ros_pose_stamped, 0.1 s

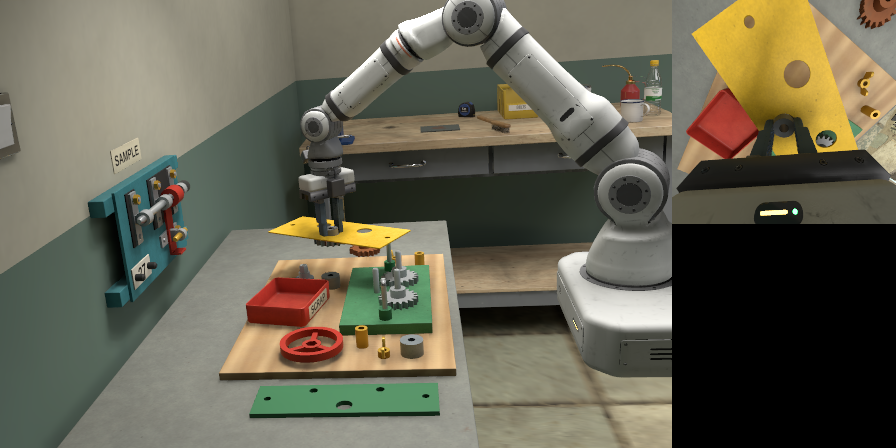R 620 -184 147, 0 0 -100, -77 -64 0, 28. Base. Camera 389 1242 589, 15 -95 -29, -99 -13 -8
pose: {position: {x: 0.6197, y: -0.1844, z: 0.1469}, orientation: {x: -0.906, y: 0.424, z: 0.001, w: 0.000}}
gripper: {position: 0.0276}
base: {forward: 0.0000, left: 0.0000, turn_left: 0.000}

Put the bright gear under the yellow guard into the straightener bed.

pose: {position: {x: 0.5933, y: -0.1594, z: 0.1536}, orientation: {x: -0.840, y: 0.543, z: 0.001, w: -0.001}}
gripper: {position: 0.0000}
